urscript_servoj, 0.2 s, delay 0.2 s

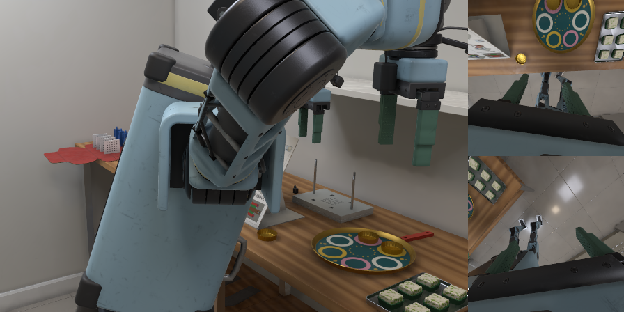R joints 16 121 40 121 -44 100 -133, 289 -320 441, 0 0 -100, 0 -100 0, 110. L joints 119 62 -68 135 116 -108 92, 302 258 329, 0 1 -100, 23 -97 -1, 66. Torso joints 468. Base. Camera -6 -980 603, 9 96 -25, 100 -9 2
servoj([0.2794, 2.1167, 0.6930, 2.1136, -0.7678, 1.7406, -2.3138]) # right
rq_move(0) # right
servoj([2.0734, 1.0848, -1.1879, 2.3593, 2.0275, -1.8889, 1.5977]) # left
rq_move(102) # left
set_torso([0.468])
set_base([0.000, 0.000, 0.0000])

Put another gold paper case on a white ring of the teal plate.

servoj([0.2803, 2.1160, 0.6930, 2.1143, -0.7679, 1.7410, -2.3134]) # right
set_base([0.004, 0.060, 0.0524])
